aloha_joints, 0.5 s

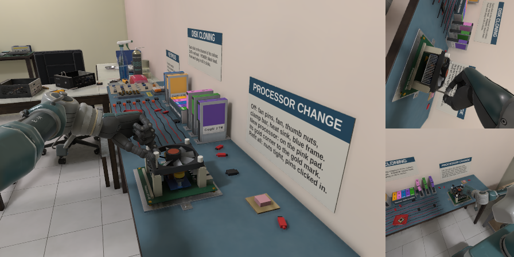R joints 79 65 -95 141 10 -77 20, 499 -192 126, 63 -58 -52, 68 73 0, 2, tips 16 34 124, 16 57 125, 7 44 66, -10 42 58, -22 41 53. Torso joints 606. Base. Camera 371 -772 429, 34 86 -38, 93 -37 -1
[1.387, 1.131, -1.650, 2.461, 0.177, -1.348, 0.354, 0.02, 0.016, 0.034, 0.124, 0.016, 0.057, 0.125, 0.007, 0.044, 0.066, -0.010, 0.042, 0.058, -0.022, 0.041, 0.053, 0.606, 0.000, 0.000, 0.000]

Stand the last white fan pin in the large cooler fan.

[1.362, 1.134, -1.657, 2.453, 0.142, -1.333, 0.372, 0.00, 0.016, 0.040, 0.122, 0.017, 0.051, 0.124, 0.007, 0.045, 0.066, -0.010, 0.042, 0.058, -0.022, 0.041, 0.053, 0.606, 0.000, 0.000, 0.000]
